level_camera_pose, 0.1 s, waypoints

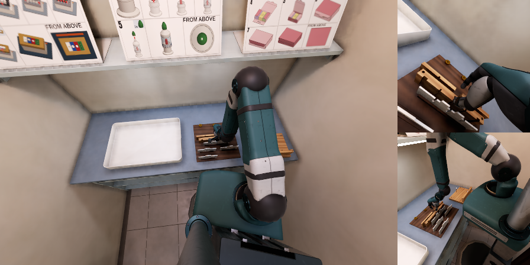R 115 850 443, -3 100 0, -10 0 99, 16, tips 15 25 124, 15 68 126, 6 44 75. Base. Camera 964, 0 88 48, 100 0 0
R529712361497600500490500599016t500500500i500500500m500500500 B500500500

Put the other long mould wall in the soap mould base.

R532713361498600500491500600016i500500499 B499500500
